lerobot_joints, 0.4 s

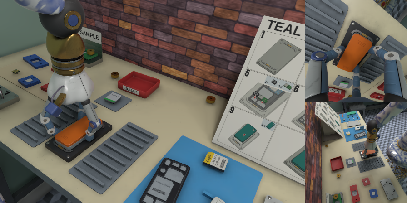R joints -32 15 -34 126 13 42 -101, 409 4 23, 0 0 -100, 0 100 0, 62, tips 0 -39 147, 33 20 147, -33 20 147. Torso joints 414. Base. Camera 127 -359 407, 71 42 -57, 55 -83 7
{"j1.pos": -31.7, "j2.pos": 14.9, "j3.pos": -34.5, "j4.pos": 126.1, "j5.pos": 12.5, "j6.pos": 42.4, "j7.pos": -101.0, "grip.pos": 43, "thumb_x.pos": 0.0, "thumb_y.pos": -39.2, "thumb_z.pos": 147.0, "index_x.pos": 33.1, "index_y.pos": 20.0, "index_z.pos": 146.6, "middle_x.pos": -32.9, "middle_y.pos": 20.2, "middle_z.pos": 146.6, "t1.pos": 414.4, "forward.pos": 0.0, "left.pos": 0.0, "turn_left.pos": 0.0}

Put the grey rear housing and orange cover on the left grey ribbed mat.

{"j1.pos": -31.6, "j2.pos": 14.9, "j3.pos": -34.5, "j4.pos": 125.9, "j5.pos": 12.5, "j6.pos": 42.6, "j7.pos": -101.0, "grip.pos": 25, "thumb_x.pos": 0.0, "thumb_y.pos": -21.3, "thumb_z.pos": 141.5, "index_x.pos": 19.8, "index_y.pos": 4.5, "index_z.pos": 141.9, "middle_x.pos": -19.7, "middle_y.pos": 4.7, "middle_z.pos": 141.9, "t1.pos": 414.4, "forward.pos": -0.1, "left.pos": 0.1, "turn_left.pos": 0.0}
